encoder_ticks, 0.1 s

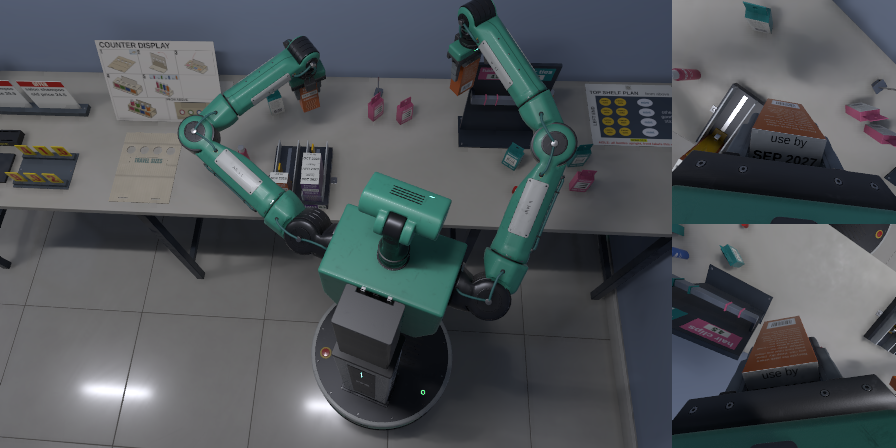R joints 122 6 -94 56 -63 107 -2, 642 5 423, 0 -1 -100, -83 56 0, 57. L joints 135 70 -119 106 -80 98 -102, 528 455 272, 10 10 -99, 71 -70 0, 57. Torso joints 603. Base. Camera -395 -118 1658, 35 21 -91, 38 -92 -6
3431,2113,982,2689,1328,3261,2020,57,3582,2839,695,3251,1132,3159,886,57,603,0,0,2048

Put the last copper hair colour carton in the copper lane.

3432,2115,983,2694,1328,3260,2023,54,3583,2839,696,3252,1132,3160,887,54,603,-11,11,2130
